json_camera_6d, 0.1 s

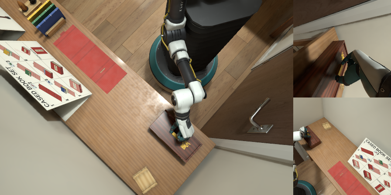R 140 177 991, -43 56 71, 74 67 -8, 27, tips 15 16 125, 14 72 125, 6 45 63, -10 43 56, -22 42 51. Base. Camera 1084, 0 -16 -99
{"arm": {"position": [0.140, 0.177, 0.991], "rotation": [0.523, -0.487, 0.700, 0.737, 0.671, -0.084], "gripper": 0.027, "thumb": [0.015, 0.016, 0.125], "index": [0.014, 0.072, 0.125], "middle": [0.006, 0.045, 0.063], "ring": [-0.010, 0.043, 0.056], "little": [-0.022, 0.042, 0.051]}, "base": [0.000, 0.000, 0.000]}

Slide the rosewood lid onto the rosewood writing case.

{"arm": {"position": [0.140, 0.175, 0.981], "rotation": [0.523, -0.487, 0.700, 0.737, 0.670, -0.084], "gripper": 0.042, "thumb": [0.015, 0.008, 0.124], "index": [0.014, 0.084, 0.125], "middle": [0.006, 0.044, 0.069], "ring": [-0.010, 0.040, 0.060], "little": [-0.021, 0.039, 0.055]}, "base": [0.000, 0.000, 0.000]}
